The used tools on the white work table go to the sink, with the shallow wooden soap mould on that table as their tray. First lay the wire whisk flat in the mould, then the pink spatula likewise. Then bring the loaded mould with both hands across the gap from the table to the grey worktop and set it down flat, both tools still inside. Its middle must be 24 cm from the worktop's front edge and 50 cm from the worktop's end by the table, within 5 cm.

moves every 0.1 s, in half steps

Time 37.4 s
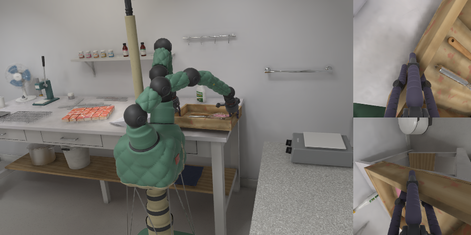C519 R585670726522584550518547414028e514579642 L490672760515593534578468554028e479542691

R502484482504506499500 L504488500503504501500
R506480466504510499500 L517482500503510501500
R513472442502518499500 L534476500503518501500
R518466421502524499500 L549470499502524499500
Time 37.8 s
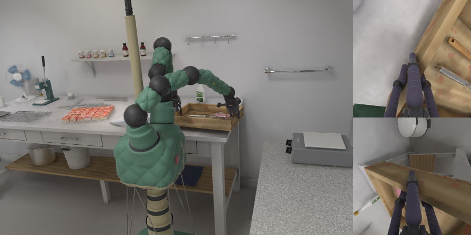C519 R587669720525583549513547413028e514576640 L493670761517593533581468550028e478541691

R521458396502532499500 L568462498502532499500
R525452378502538499500 L585454494502538499500
R526448362502540499500 L598450487502540499500
R525446356503542501500 L606448480502542499500
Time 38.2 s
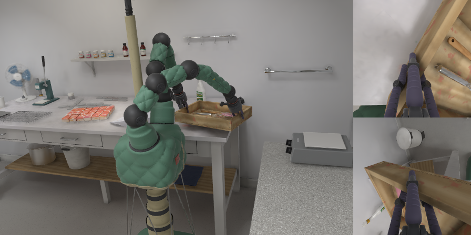C519 R590664705533583544498547412028e512567630 L505665760522593529588468536028e477535696

R524444357503540501500 L607448473502540499500
R521444362503538501500 L605450465502538499500
R516454389502528499500 L582458467503530497500
R509466422504520499500 L555468475503520497500e501474525
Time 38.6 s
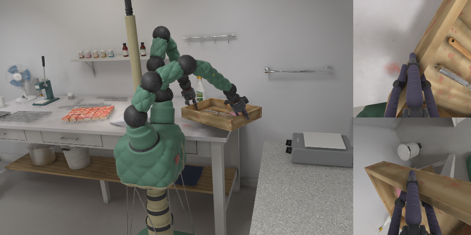C519 R594656682542583536479547414028e509558618 L523658754528593524593468516028e477526704

R505476449 L532476482504512499500e503486518
R503480463502508499500 L520480486502508499500e504486518
R503480467502506499500 L517482487502508499500e504484516
R503482469502506499500 L517484487e504490516
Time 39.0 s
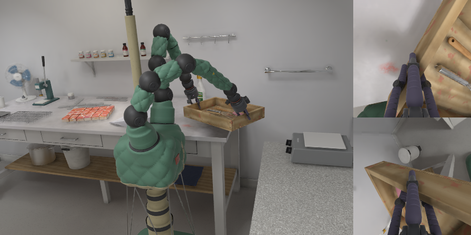C519 R595655676543583534475548416028e508556614 L527656752529593523594468512028e478524707

R501482470502506499500 L517486487501506497500e500494511
R501482470502506499500 L515484488501506497500e498496505
R501482470502506499500 L515484488501506497500
R501484470502506499500 L514482486502506499500
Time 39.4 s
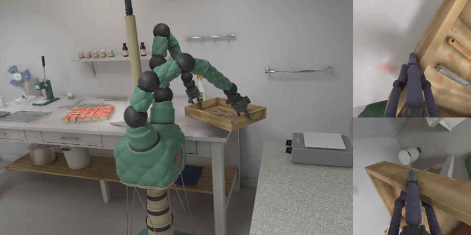C519 R595654673544583533473547416028e507555611 L529656750529593521594468509028e478523708

R504480464502508499500 L520480484504508499500
R509472439502512499500 L536472465504512499500
R514464405502516499500 L556464445504516499500
R518456376502520499500 L571458422504520499500
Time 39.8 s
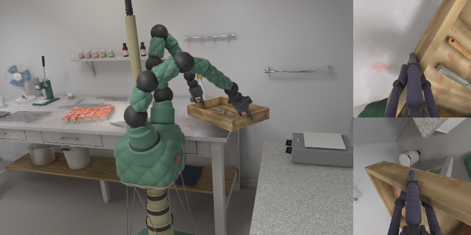C519 R596651666545584531468547418028e505553607 L534653746530593520595468504028e474524705

R520454358502522499500 L578456407504522499500
R518454354502522499500 L578456399503522497500
R520456352502522499500 L578458394503520497500
R519458350501520497500 L576460389503520497500
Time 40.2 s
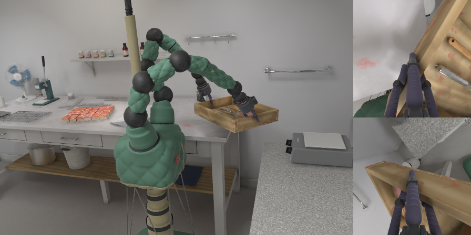C519 R600646644549583526460548422028e502549595 L547647731532593517595469493028e467529705

R516460347502520499500 L575464385501520497500
R515462345502520499500 L576466382501520497500
R512466344500522500500 L575468380501522497500
R512468344500520500500 L574472379500520496500
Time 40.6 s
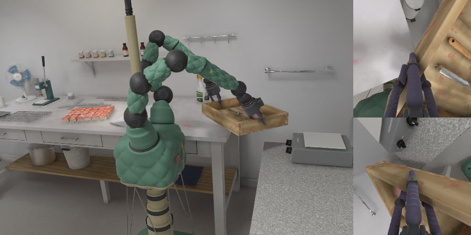C519 R602641620552583520451548427028e498547584 L560643713533593513594469483028e470532710

R511470345502520499500 L573474375500520496500e571510514
R510474343502520499500 L570476374500520496500
R507476342502520499500 L572476371501520497500
R505476342500520500500 L571480369501520497500
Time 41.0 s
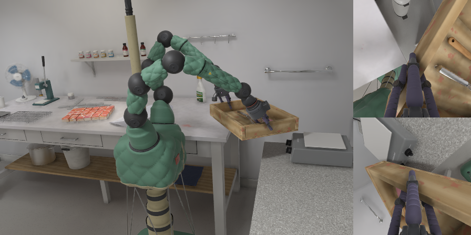C519 R605638594554583514443548433028e495546575 L574640690535593509591469472028e482534712

R505478342500520500500 L568482368501520497500
R504478343499520498500 L566482367500520496500
R502480344501520497500 L565484365500520496500
R500482344501520497500 L565484365500520496500
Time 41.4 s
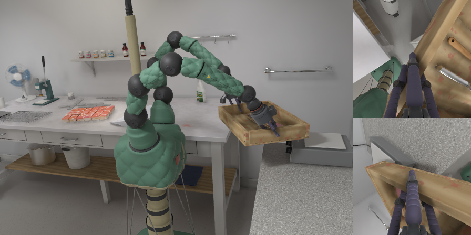C519 R606637570555583508437548439028e493547567 L585638669536593505587469463028e497536706

R498482345502520499500 L564486363501520497500
R497484348500520500500 L563486366501520497500
R496482350499520498500 L562486364500520496500
R494484353501520497500 L561486366500520496500
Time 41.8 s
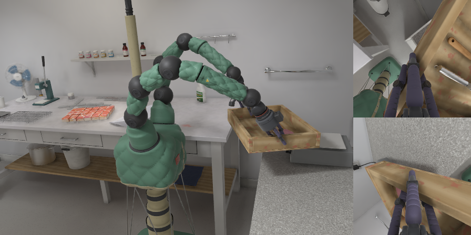C519 R606636546555583503430548446028e492549559 L596637648536593502583469454028e510538696

R492484353501522497500 L561488364500520496500
R491486354499522498500 L561488364500520496500
R491486356499520498500 L561490364499520498500
R491488356499520498500 L558492363499520496500
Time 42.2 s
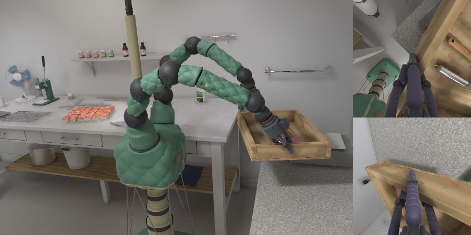C519 R605635524555583497425548454028e492553552 L606637626536593498578469445028e522543683

R490490359499520498500 L555492362499520496500
R490492359499518498500 L553496361500518496500
R490494359499518498500 L551498362500518496500
R491500360499518498500 L547502361500516496500
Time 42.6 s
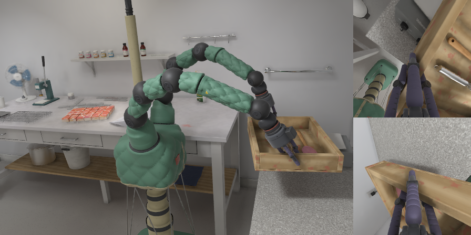C519 R604636502554584492421548461028e494559546 L614638603535593494572469438028e532551667

R491504360499516498500 L545508362500516496500
R492512364499516498500 L545516364499516496500
R495520367499516498500 L546526366499514496500
R501536382499516498500 L549540379499514496500
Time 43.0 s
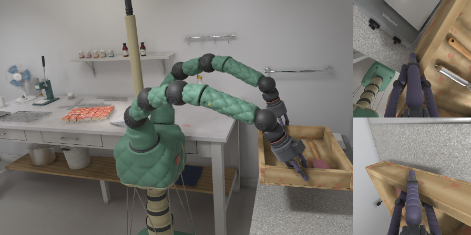C519 R604640481553584488418547468028e499570538 L622641581534594492567469433028e539563650

R507552399499514498500 L553556397500514496500
R513574427499514498500 L557578423500512496500
R518594457499512496500 L558598455498512494500
R520608484499510496500 L554610484498510494500
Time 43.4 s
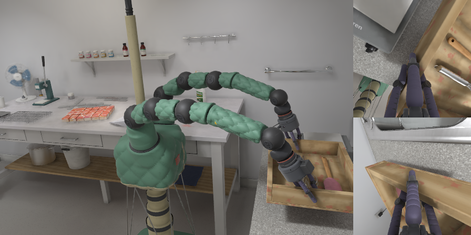C519 R607653469553583484416548473028e505588534 L631655567534593489563469429028e545584635

R519608506499508498500 L547612506500508496500
R513596512499506498500 L533598515500506496500
R507580514 L521582518
R500560511501504497500 L513560517
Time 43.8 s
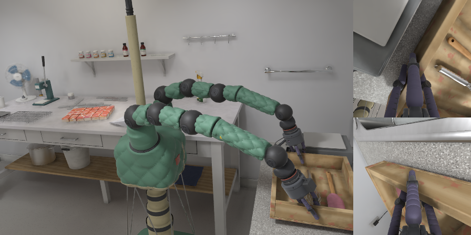C519 R610670470552583482416548475028e509600534 L637672568534593488561468427028e548600632

R496540508 L505540513500502496500
R496522506 L502524512
R493506505500502500500
hold
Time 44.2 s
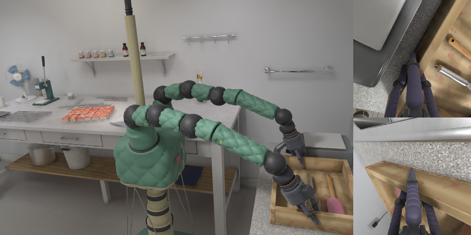C519 R610675470554583482416549475028e510604534 L637676568536593488560468427028e549604632

hold
hold
R495500504501502502530 L498504511500500500530
hold
R496498506 L498502511
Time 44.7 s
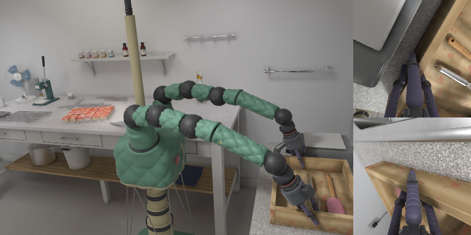C519 R610675470554583482416549476028e510605534 L637676568536593488560467427028e549604631

R496496506
L498500511
R496496508 L496496506
R495500510
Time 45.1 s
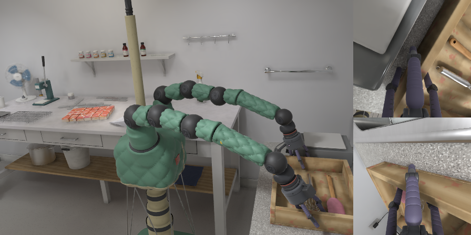C519 R611674470553583482416549476057e510605534 L638676569536593488560468427058e549604632

R495492508 L493490505
R491482510 L489480506
R485466512 L484464508
R475444514 L476442511
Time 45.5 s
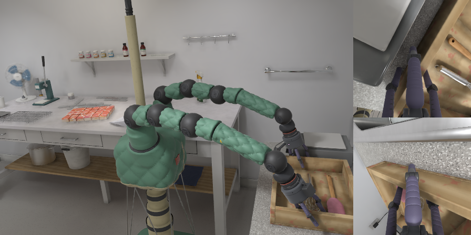C519 R610673470553583482416548476058e510603534 L637675569536593488560468427058e549601633

R465422515 L466422517
R452406520 L455406521
R444396523 L444396523
R441400524 L440400522
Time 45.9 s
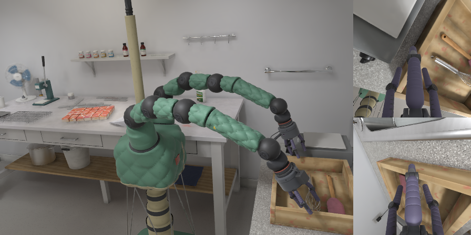C519 R604660472553583482416549476058e503586534 L631661571536592488560467427058e546585638

R443412523 L442412522
R452432520 L452434520
R463452516 L463452516
R476470511 L476472511
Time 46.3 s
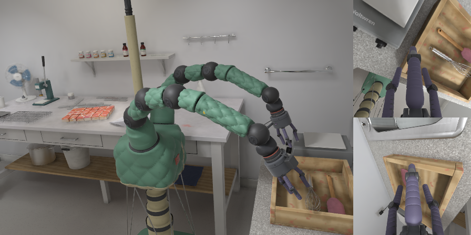C519 R596648475553583482416549476058e495572535 L623650574536593488560467427058e541572643

hold
L493492505
hold
hold
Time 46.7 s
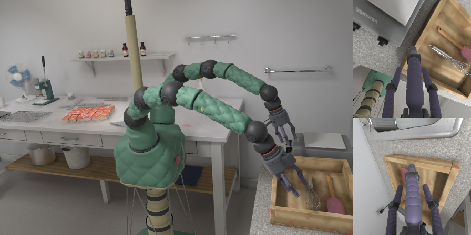C519 R595647476553583482416548476058e494570535 L622648574536593488560468427058e541571644

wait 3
R500496506 L500496506
hold
R498496507
R498496505
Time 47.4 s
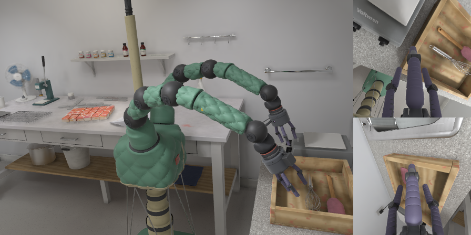C519 R595647476553583482416548476058e494570536 L622648575536593488560468427058e541570644

L500496504
hold
hold
hold
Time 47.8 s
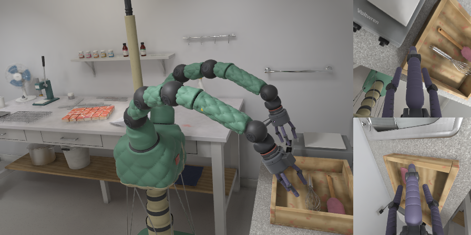C519 R595647476553583482416548476058e494570536 L622648575536593488560468427058e541570644

hold
L497496503
hold
hold
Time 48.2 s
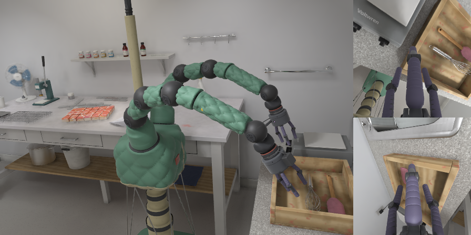C519 R595647476553583482416548476058e494570536 L622648575536593488560468427058e541570644

done
